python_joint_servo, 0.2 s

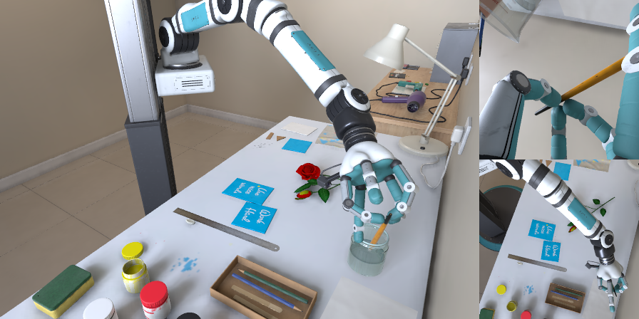R joints 62 67 59 -91 30 33, 364 -826 203, -10 -86 -50, 95 -23 20, 7, tips 0 -10 133, 104 -34 137, 8 9 133, -7 9 133, -104 -34 137. Torso joints 711. Camera 55 -1165 544, 15 86 -48, 98 -19 -3
arm.servo_j([1.075, 1.162, 1.027, -1.581, 0.523, 0.580])
arm.gripper.move(0.007)
arm.move_thumb(0.000, -0.010, 0.133)
arm.move_index(0.104, -0.034, 0.137)
arm.move_middle(0.008, 0.009, 0.133)
arm.move_ring(-0.007, 0.009, 0.133)
arm.move_little(-0.104, -0.034, 0.137)
torso.move(0.711)

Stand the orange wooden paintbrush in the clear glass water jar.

arm.servo_j([1.072, 1.152, 1.041, -1.588, 0.525, 0.590])
arm.gripper.move(0.012)
arm.move_thumb(0.000, -0.014, 0.133)
arm.move_index(0.105, -0.035, 0.136)
arm.move_middle(0.009, 0.012, 0.133)
arm.move_ring(-0.009, 0.012, 0.133)
arm.move_little(-0.105, -0.035, 0.136)
